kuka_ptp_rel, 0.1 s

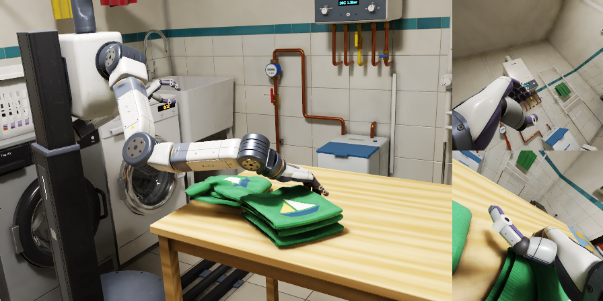R joints -24 42 68 69 77 -69 -58, 251 -767 813, 19 -4 -98, 97 -17 19, 20, tips 116 39 44, 21 73 126, 4 74 125, -13 74 122, -29 103 103. L joints -23 13 -4 136 55 -12 -41, 457 141 982, 85 -34 -41, -38 15 -91, 40, tips 15 -19 124, 21 -75 125, 4 -74 125, -13 -75 121, -27 -77 109. Torso joints 678. Base. Camera -594 -1581 1314, 58 77 -28, 78 -62 -7

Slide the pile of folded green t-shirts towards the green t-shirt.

R: PTP_REL {A1 -0.27, A2 -0.21, A3 0.29, A4 0.25, A5 0.32, A6 -0.36, A7 -0.66}
R: GRIP(21.3)
R: SET_index({index_x 0.0, index_y 1.6, index_z 0.0})
L: GRIP(40.6)
